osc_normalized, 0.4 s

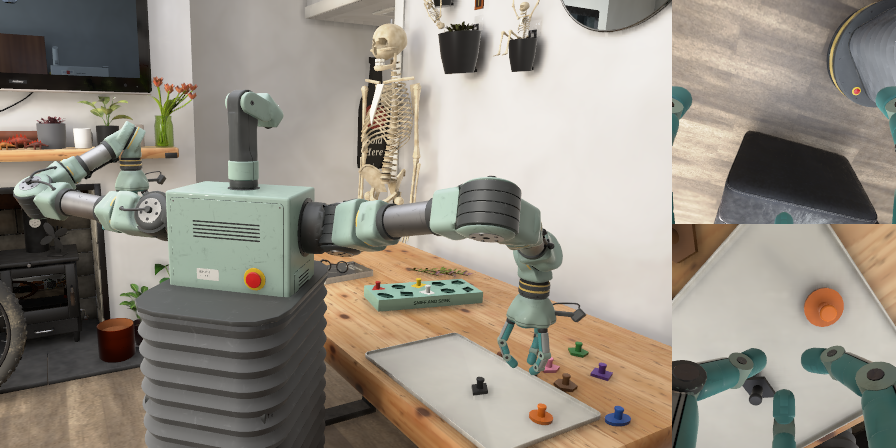R 66 -610 102, 0 0 -100, -88 48 0, 32, tips 0 -24 146, 20 12 147, -21 12 146. L 276 458 287, 0 0 -100, 0 -100 0, 142, tips 0 82 147, 71 -41 147, -71 -41 147. Base. Camera -1037 -480 609, 95 25 -21, 25 -97 2

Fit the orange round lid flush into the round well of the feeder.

[-0.195, -0.142, -0.153, 0.000, 0.000, 0.000, 0.55, 0.000, 0.000, 0.000, 0.000, 0.000, 0.000, 0.000, 0.000, 0.000, -0.002, 0.000, 0.001, 0.000, 0.000, 0.000, -1.00, 0.000, 0.000, 0.000, 0.000, 0.000, 0.000, 0.000, 0.000, 0.000, 0.000, 0.000, 0.000]
